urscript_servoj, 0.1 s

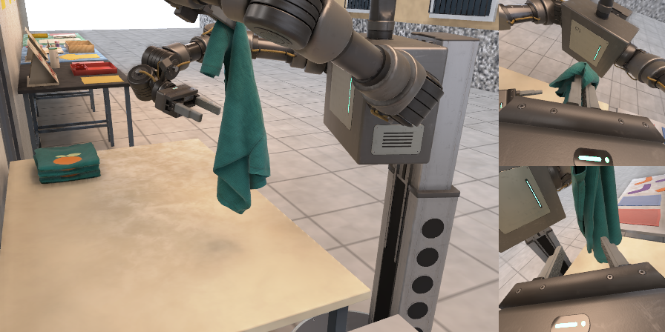R joints 98 9 -106 66 -26 88 -127, 482 42 304, -80 55 -25, 57 82 0, 69. L joints -57 147 74 81 11 106 100, 428 153 526, -75 -44 -50, -50 86 0, 5. Torso joints 709. Base. Camera 458 1121 583, -7 -93 -36, -100 7 1
servoj([1.7103, 0.1571, -1.8576, 1.1545, -0.4592, 1.5287, -2.2088]) # right
rq_move(96) # right
servoj([-1.0002, 2.5583, 1.2924, 1.4175, 0.1838, 1.8514, 1.7444]) # left
rq_move(244) # left
set_torso([0.709])
set_base([0.000, 0.000, 0.0000])

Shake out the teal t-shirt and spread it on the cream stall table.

servoj([1.7065, 0.1568, -1.8550, 1.1522, -0.4597, 1.5246, -2.2067]) # right
servoj([-1.0044, 2.5581, 1.2948, 1.4150, 0.1825, 1.8545, 1.7435]) # left
rq_move(255) # left
